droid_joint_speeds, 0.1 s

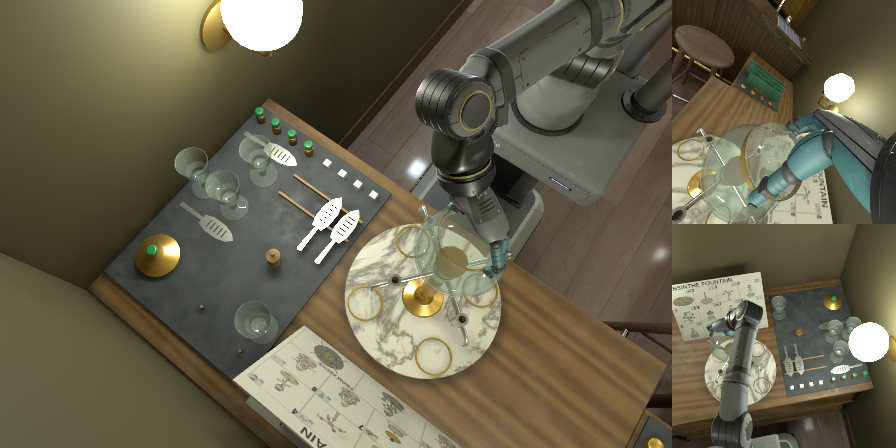R joints -14 19 -33 76 47 85 -87, 502 23 421, 0 -1 -100, 40 92 0, 81, tips 13 -13 102, 18 88 104, 3 86 105. Torso joints 586. Base. Camera 779 0 1044, -27 -21 -94, -60 80 0

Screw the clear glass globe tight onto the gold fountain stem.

[-0.65, -0.73, 0.00, 0.73, -1.31, -1.40, 2.40, 0.10, 0.000, 0.000, 0.000, 0.000, 0.000, 0.000, 0.000, 0.000, 0.000, 0.000, 0.000, 0.000, 0.00]
